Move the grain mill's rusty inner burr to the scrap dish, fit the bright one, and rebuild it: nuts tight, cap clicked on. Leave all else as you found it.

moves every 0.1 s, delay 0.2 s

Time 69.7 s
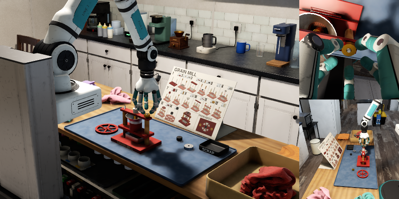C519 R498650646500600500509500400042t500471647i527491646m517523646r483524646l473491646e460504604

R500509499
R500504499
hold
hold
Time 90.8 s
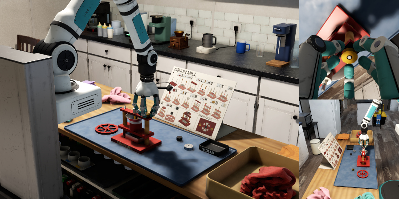C519 R498654646500600500408500461034t500475647i524492647m514521647r485520647l476492647e462505606

R500500498500554500500
R500499499500554500500
R500499499500553500500
R500499499500552500500
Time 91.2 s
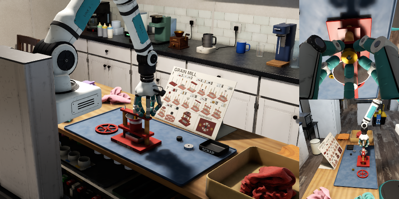C519 R498655646500600500405500530034t500475647i524492647m514521647r485520647l476492647e462506606

R500499499500552500500
R500499499500552500500
R500499499500552500500
R500499499500552500500
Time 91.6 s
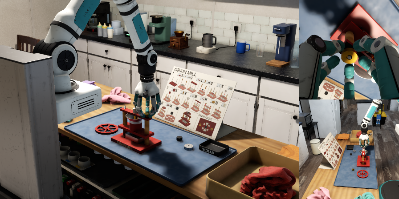C519 R498655646500600500462500592034t500475647i524492647m514521647r485520647l476492647e461505606

R500499499500552500500
R500499498500552500500
R500500498501552500500
R500500498501552500500
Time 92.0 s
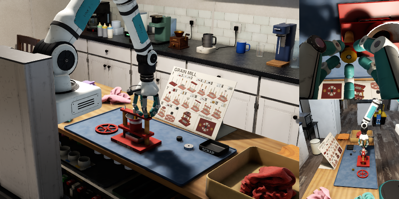C519 R498654646500600500537500593034t500475647i524492647m514521647r485520647l476492647e461506606

R500499499500552500500
R500499499500551500500
R500499499500551500500
R500499498500552500500
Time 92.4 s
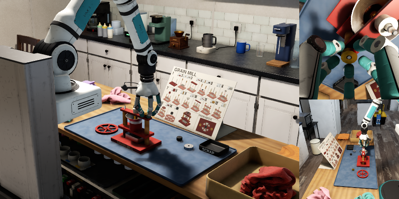C519 R498655646500600500587500550034t500475647i524492647m514521647r485520647l476492647e462506606

R500499499501552500500
R500499499501553500500
R500499499500554500500
R500499499500555500500
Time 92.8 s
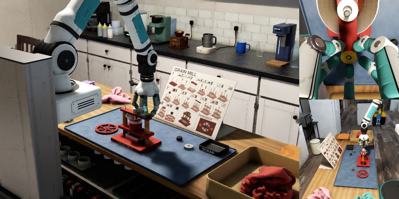C519 R498655646500600500594500467034t500475647i524492647m514521647r485520647l476492647e462506606

R500499499500554500500t500503500i497501500m498497500r502497500l503501500
R500499498500554500500t500506500i495502500m497495500r503496500l506502500
R500499498500546500500i495502500m497495500r503496500
R499500499500526500500t500506500i494502500m497495500r503495500l506502500
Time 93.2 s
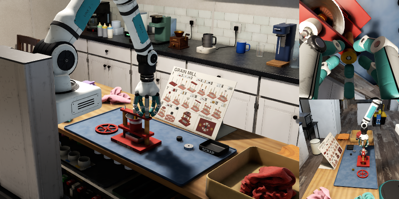C519 R498654646500600500541500409031t500476647i523492647m513519647r486519647l478492647e462506606

Rt500502500i494502500r503495500l501500499
R500499499t500503499i497501499m497496498r502497499l504502498
Rt500509495i488504493m490488492r508489493l514505493
R500500499501491500500t500516491i479507486m485481486r513482486l523508487
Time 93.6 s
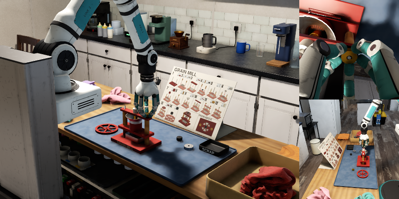C519 R498654646500600499509499400024t500480648i518494648m513516648r489516648l480494648e462506606

R500500499501471500500t500519489i475508483m483478482r516478482l526509483
R500499499500454500500m483478482
R500499499500447500500i476506484l524511484
R500499499500445500500r516480483
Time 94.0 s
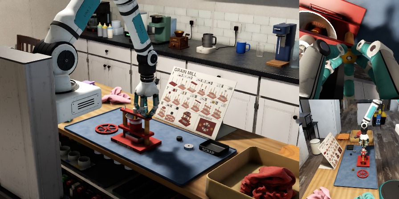C519 R498655646500600500536500407021t500482646i517496646m511515647r489515647l483493647e462506606

R500499499500445500500
R500499499500446500500
R500499499501447500500
R501499499501448500500i476505484l524512483
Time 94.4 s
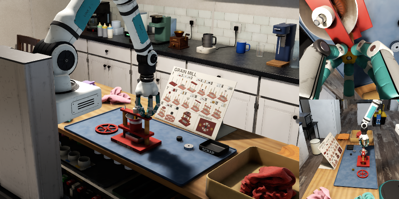C519 R498655646500600499588500453020t500482646i517496646m511515647r489515647l483493647e462506606

R501498499500448500500
R501498499500448500500m483479483l523513483
R501499499500448500500
R501498499500448500500
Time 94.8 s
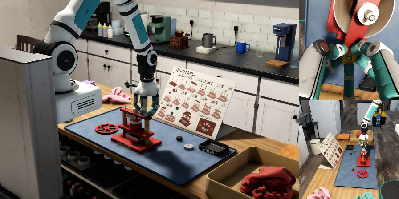C519 R498655646500600500593500537020t500482646i517495646m511514647r489515646l483493647e462506606

R501498499501448500500
R501499499501448500500
R501498499500448500500
R500498500500448500500
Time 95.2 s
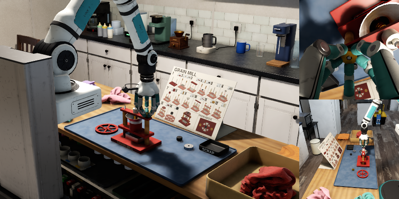C519 R498655646500600500541500591020t500482646i517495646m512514647r489515646l483494647e462506606

R500499500500448500500i475505484m482480483l522513485
R500499499501448500500
R500498500501448500500
R500498500500448500500
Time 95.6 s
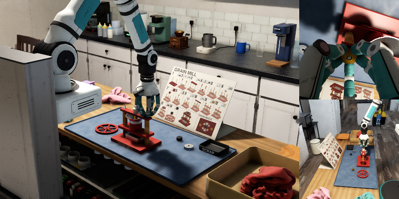C519 R498655646500600500466500594020t500482646i517495646m512514647r490515646l483494647e462506606

R500499500500447499500
R500499500501447500500
R500498499501446500500
R500498499500445500500
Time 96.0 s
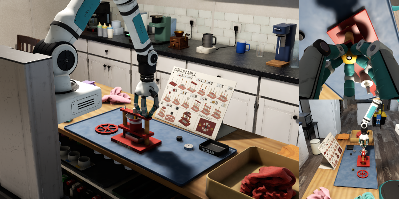C519 R498655646500600500415500552021t500482646i517495646m512514647r490515646l483494647e462506606

R500499500500445500500
R500499499500446500500t500516490i476505485m483481484r516480484l522511485
R500498499500460500500t500508496i488502494m491491494r508490494l511506494
R499498499500481500500t500499500i500500501m500499500r500499500l501500500
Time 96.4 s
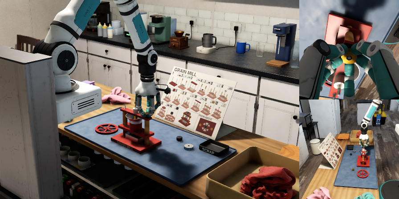C519 R498654646500600500403500475021t500482646i517495646m512514647r490515646l483494647e462506606

Ri501500500m500500499r499500500l499500500
Rm500500499r500500499
Rt500500499m500500499r500500499l499500499
Rt500499499i500499499m500501499r499501499l499500499
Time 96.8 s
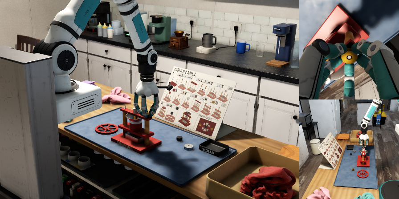C519 R498654646500600500419500442025t500480647i519495647m513516647r488517647l481493647e461505606

Rt500495500i504498499m502504500r497504500l495499500
R500499499t500494500i505497499m502505500r497504500l495499500
Rt500496500i504498500m501503500r498502500
Rt500499500l499500500
hold
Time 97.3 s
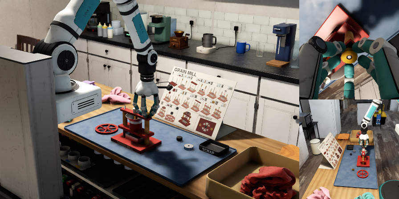C519 R498654646500600500419500442034t500475646i523492646m515520647r486520647l477492647e461505606

hold
R500499498500522500500
R500499498500545500500
R500499499500554500500
R500500499500554500500
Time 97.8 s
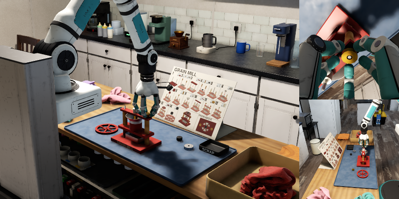C519 R498654646500600499412500452034t500475646i524492646m515520647r485520646l476492647e462505606

R500500499500554500500
R500499499500554500500
R500499499500553499500
R500499499500553499500
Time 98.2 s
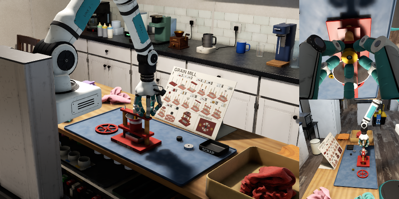C519 R498654646499600500405500530034t500475646i524492646m515520647r485520646l476492647e462506606

R499499499500552500500
R500499498500552500500
R500499498500552500500
R500499499501552500500
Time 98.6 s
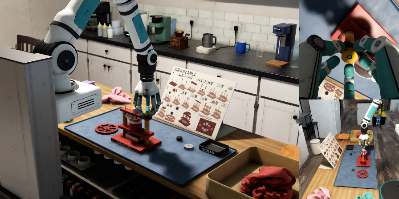C519 R498654646500600500453500588034t500475646i524492646m515520647r485520646l476492647e461505606

R500499499501552500500
R500499499500552500500
R500499499500551500500
R500500499500551500500
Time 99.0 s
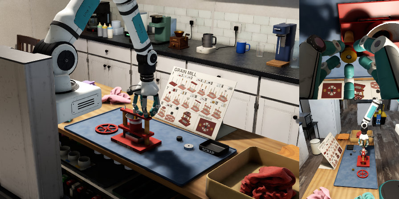C519 R498654646500600500528500596034t500475646i524492646m515520647r485520646l476492647e461505606

R500500498500552500500
R500499498500552500500
R500499498501552500500
R500499499501552500500
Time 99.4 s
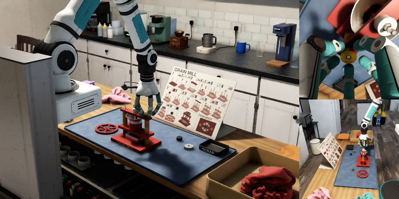C519 R498654646500600500587500550034t500475646i524492646m515520647r485520646l476492647e461505606

R500499499500552500500
R500499499500553500500
R500499499500554500500
R500499498500554500500
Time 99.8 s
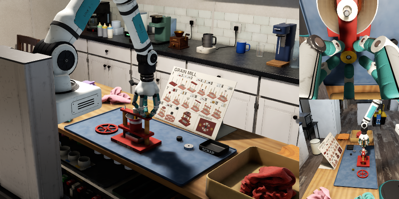C519 R498654646500600500597500475034t500475646i524492646m515520647r485520646l476492647e461505606

R500499498500554500500t500502500i498501500m498498500r502498500l503501500
R500499499501554500500t500505500i496502500m497496500r503496500l505502500
R500499499501546500500i495502500m497496500l505502500
R499500499500526500500t500505500i495502500m497495500r503496500l505502500
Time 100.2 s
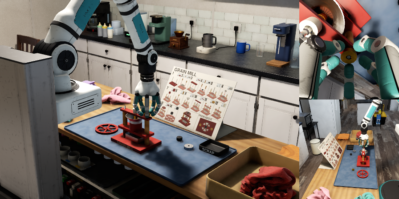C519 R498654646500600499541500409032t500476646i523492647m514520647r486519647l478493647e462505606

Rt500505500i495501500m497495500r500500499l501500500
R500499499t500499500i499500500m498497500r499501500
Rt500505497i491503495m494492495r506492495l510502495
R500500499500492500500t500512493i483506489m489485488r512484490l520506489
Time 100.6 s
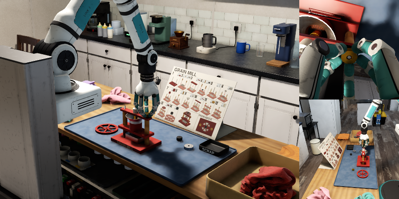C519 R498654646500600500509500400024t500481647i520494647m512516648r488517647l481494647e462505606

R500500499500471500500i482506489m489485488r511484490l520506488
R500499499500453500500t500512494l519506489
R500499499500446500500t500512493i482506489m489484489r512485490l520506488
R500499499501446500500t500514492i479506487m488483487r514484488l522507486
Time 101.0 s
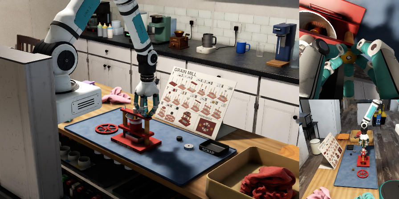C519 R498654646500600500537500407021t500482646i518494646m510514646r488515646l482495647e462506606

R500498499501446500500t500516491i477507485m486481485r515482486l525507484
R500498499500446500500m486480485r516481486
R500499499500446500500
R500498499500447500500i477508485
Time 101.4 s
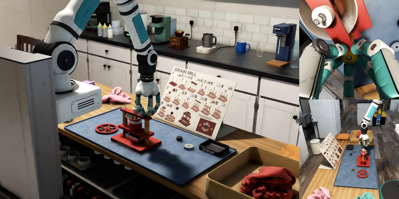C519 R498654646500600500588500452021t500482646i518494646m511514646r488515646l482495646e462505606

R500498499500448500500
R500499499500449500500
R500499499500449500500
R500498499500448500500
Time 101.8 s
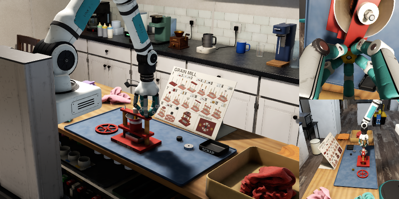C519 R498654646500600500596500528020t500482646i518494646m511514646r489515646l482495646e461505606

R500498499500448500500
R500499499501448500500
R500499499501448500500
R500498499500448500500
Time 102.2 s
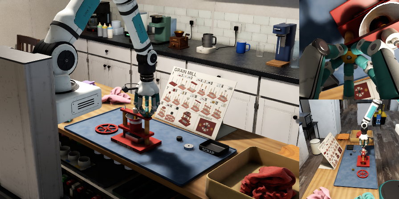C519 R498654646500600500541500591020t500482646i518494646m511514646r489514646l482495646e461505606

R501499499500448500500l525506484
R501499499500448500500
R500498499500448500500
R500499499500448500500
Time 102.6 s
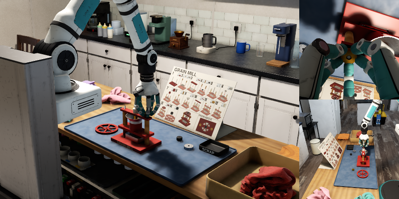C519 R498654646500600500476500597020t500482646i518494646m511514646r489514646l482495646e461505606

R500499499500448500500
R500498499500447500500
R500499499500445500500
R500499499500445500500
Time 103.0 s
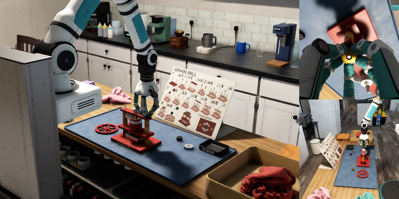C519 R498654646500600500415500553020t500482646i518494646m511514646r489514646l482495646e461505606

R500498499500446500500
R500499499500446500500t500516490r516482485l525505484
R500498499501459500500
R500497499501481500500
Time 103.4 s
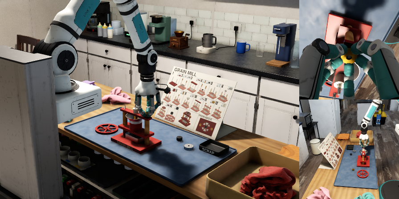C519 R498654646500600499406500466020t500482646i518494646m511514646r489515646l482495646e461505606

hold
R500498499500500500500
hold
hold
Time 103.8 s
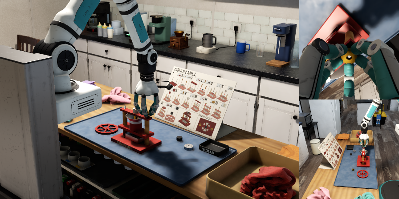C519 R498653646500600500419500442020t500482645i518494646m511514646r489515646l482495646e461505605

R500497499t500516491m484481484l526504484
R501487498500503500500
R504479497500508500500
R518483491500521500500
R532494485500534500500
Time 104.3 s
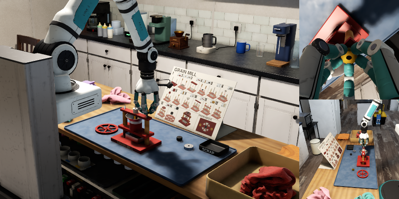C519 R498650646500600500417500445020t500482646i518494646m511514646r489515646l482494646e460504604

R538508483500543500500
R535519485500547500500
R528526488500549500500
R522529489500549500500
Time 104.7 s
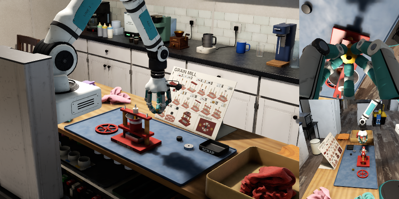C519 R511650641500600500400500493020t500482646i518494646m511514646r489515646l482494646e464504601

R517531491500549499500
R514533493500549499500
R511535494500549500500
R509538495500549500500
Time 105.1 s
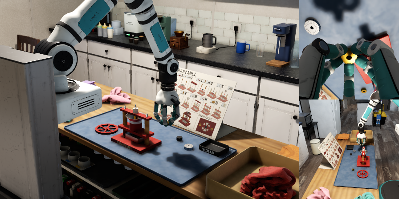C519 R520663637500600500421500562020t500482646i518494646m511514646r489515646l482494646e475513603

R506541496500548499500
R504543497500545499500
R502538498500536499500
R501530499500525500500
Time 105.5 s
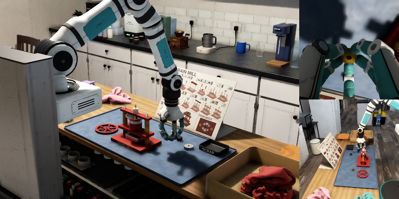C519 R524680635500600500481500598020t500482646i518494646m511514646r489515646l482494646e484526607

R500520499500513500500
R499513499501505500500t500512493i482506489m489485489r512486490l520503489
R499506499501501499500t500504498i493502497m496495497r504495497l507501497
Rt500499500i501500500m500501500r500501500l499500500
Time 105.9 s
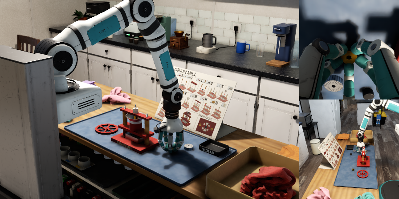C519 R525693635500600500513500599020t500482646i518494646m511514646r489515646l482494646e489538610

R500500499
Rt500499500m500500499r500500499
Ri500500499m500500499r500500499l500499500
Rt500497500i502499500m501502500r498502500l498499500
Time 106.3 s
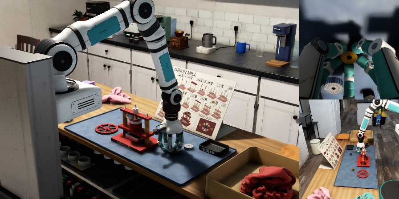C519 R524694635500600500513500599024t500480646i520493647m512516647r488516646l481494647e489538610

Rt500493500i506498500m504506500r496505500l493497499
Ri506498500m504506500r496505500
Rt500497500i504499500l496498500
R499497499r499502501
R499486499
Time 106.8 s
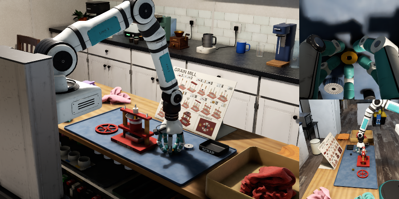C519 R525694635500600500513500599035t500474646i524492646m515520646r485520646l476492646e490538610

R500475500m499500500
R500470500
R499473499
R499483499
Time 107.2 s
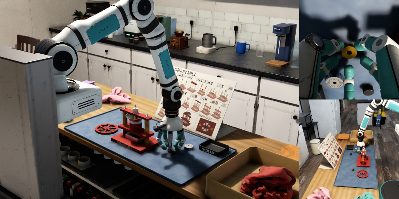C519 R525688635501600500513500599039t500473646i526491646m516522646r484522647l474491646e488534609

hold
hold
hold
Rt500499501m501500501l499500500
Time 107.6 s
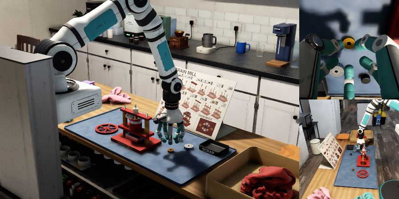C519 R524681635500600500513500599038t500473646i526491646m516522646r484522647l474491646e485528607

Rt500491504i512496504m506507504r495507503l488497504
Rt500471507i538488506m517524506r483524506l461488506
Rt500454503i562480497m529540503r471540503l439480498
Rt500449496i564480486m530542497r470541497l434479484
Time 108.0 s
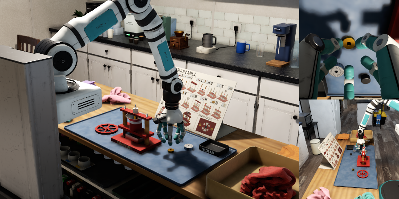C519 R524681635500600500513500599049t500467649i533489649m519526649r481526649l467489649e485528607

Ri549484478m521529494r479529494
Ri527491483l477493486
Rt500495498l491497493
Ri506498494l492497493
